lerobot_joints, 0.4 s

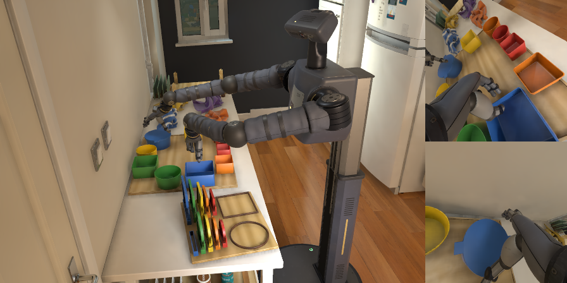R joints 68 41 -69 46 47 -56 51, 712 -489 97, 0 0 -100, 79 -62 0, 96, tips 15 -36 106, 21 130 107, 4 131 108, -12 131 104, -30 124 85. L joints 77 -7 -94 58 93 -60 -32, 512 -161 87, 1 22 -97, 6 97 22, 26, tips 15 -26 124, 24 -67 126, 6 -67 126, -10 -40 66, -21 -39 60. Torso joints 787. Base. Camera 563 1279 894, -7 -89 -45, -99 11 -5
{"right_j1.pos": 68.1, "right_j2.pos": 41.5, "right_j3.pos": -69.3, "right_j4.pos": 45.8, "right_j5.pos": 46.5, "right_j6.pos": -56.4, "right_j7.pos": 50.7, "right_grip.pos": 100, "right_thumb_x.pos": 15.0, "right_thumb_y.pos": -36.4, "right_thumb_z.pos": 106.3, "right_index_x.pos": 20.9, "right_index_y.pos": 130.0, "right_index_z.pos": 106.7, "right_middle_x.pos": 3.9, "right_middle_y.pos": 130.7, "right_middle_z.pos": 107.9, "right_ring_x.pos": -12.5, "right_ring_y.pos": 130.8, "right_ring_z.pos": 104.3, "right_little_x.pos": -30.3, "right_little_y.pos": 124.0, "right_little_z.pos": 84.7, "left_j1.pos": 76.6, "left_j2.pos": -6.7, "left_j3.pos": -93.6, "left_j4.pos": 57.6, "left_j5.pos": 92.6, "left_j6.pos": -60.5, "left_j7.pos": -32.1, "left_grip.pos": 27, "left_thumb_x.pos": 15.3, "left_thumb_y.pos": -26.4, "left_thumb_z.pos": 124.4, "left_index_x.pos": 23.7, "left_index_y.pos": -67.0, "left_index_z.pos": 125.7, "left_middle_x.pos": 6.1, "left_middle_y.pos": -67.4, "left_middle_z.pos": 125.6, "left_ring_x.pos": -9.7, "left_ring_y.pos": -40.0, "left_ring_z.pos": 66.0, "left_little_x.pos": -20.9, "left_little_y.pos": -38.7, "left_little_z.pos": 59.9, "t1.pos": 787.0, "forward.pos": 0.0, "left.pos": 0.0, "turn_left.pos": 0.0}

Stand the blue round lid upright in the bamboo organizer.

{"right_j1.pos": 68.1, "right_j2.pos": 41.5, "right_j3.pos": -69.3, "right_j4.pos": 45.8, "right_j5.pos": 46.5, "right_j6.pos": -56.4, "right_j7.pos": 50.7, "right_grip.pos": 100, "right_thumb_x.pos": 15.1, "right_thumb_y.pos": -36.7, "right_thumb_z.pos": 105.7, "right_index_x.pos": 20.8, "right_index_y.pos": 129.1, "right_index_z.pos": 107.4, "right_middle_x.pos": 3.9, "right_middle_y.pos": 130.8, "right_middle_z.pos": 107.9, "right_ring_x.pos": -12.4, "right_ring_y.pos": 130.8, "right_ring_z.pos": 104.3, "right_little_x.pos": -30.6, "right_little_y.pos": 125.1, "right_little_z.pos": 83.1, "left_j1.pos": 73.8, "left_j2.pos": -7.7, "left_j3.pos": -94.1, "left_j4.pos": 54.8, "left_j5.pos": 91.3, "left_j6.pos": -58.8, "left_j7.pos": -34.1, "left_grip.pos": 27, "left_thumb_x.pos": 15.4, "left_thumb_y.pos": -26.2, "left_thumb_z.pos": 124.4, "left_index_x.pos": 23.7, "left_index_y.pos": -67.1, "left_index_z.pos": 125.7, "left_middle_x.pos": 5.8, "left_middle_y.pos": -67.6, "left_middle_z.pos": 125.8, "left_ring_x.pos": -9.8, "left_ring_y.pos": -39.9, "left_ring_z.pos": 66.0, "left_little_x.pos": -20.6, "left_little_y.pos": -38.6, "left_little_z.pos": 59.8, "t1.pos": 787.1, "forward.pos": 0.0, "left.pos": 0.0, "turn_left.pos": 0.0}
